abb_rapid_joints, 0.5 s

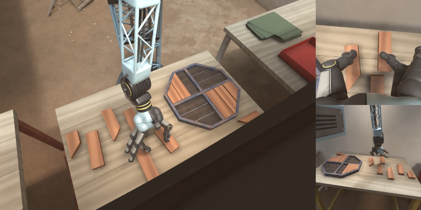R joints 2 69 -9 104 -34 -35 107, 793 -59 894, 58 15 -80, 27 -96 1, 65, tips 0 -45 176, 30 124 157, 0 43 178, -30 125 157. Torso joints 788. Base. Camera 983 -105 1586, -47 12 -88, 22 97 1
MoveAbsJ [2.3,69.4,-8.9,104.1,-34.0,-34.5,106.6], vmax, fine, tool0;
g_MoveTo 64.7;
Set_thumb [0.0,-44.9,175.5];
Set_index [30.3,124.3,157.0];
Set_middle [0.0,43.0,177.8];
Set_ring [-30.3,125.0,156.6];
Set_torso [787.7];
Set_base [0.0,0.0,0.0];

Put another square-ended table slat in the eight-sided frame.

MoveAbsJ [10.4,72.5,-3.1,89.2,-48.5,-22.1,115.4], vmax, fine, tool0;
g_MoveTo 65.6;
Set_thumb [0.0,-45.7,175.6];
Set_index [30.3,124.2,157.0];
Set_middle [0.0,43.4,177.8];
Set_ring [-30.3,124.7,156.8];
Set_base [0.1,0.0,0.0];
